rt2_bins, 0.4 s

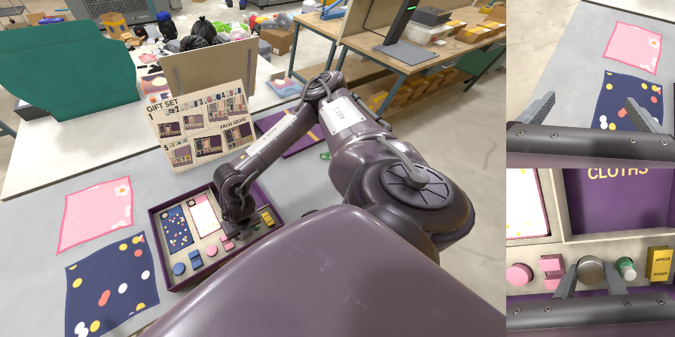R 290 -160 55, 0 0 -100, -20 -98 0, 40. L 411 402 237, 64 0 -77, 0 -100 0, 110. Base. Head -41 53. Camera 110 -49 700, 45 -39 -80, -66 -75 0

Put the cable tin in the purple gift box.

0 128 128 129 128 128 128 146 128 128 128 128 128 128 0 128 128 128 128 128
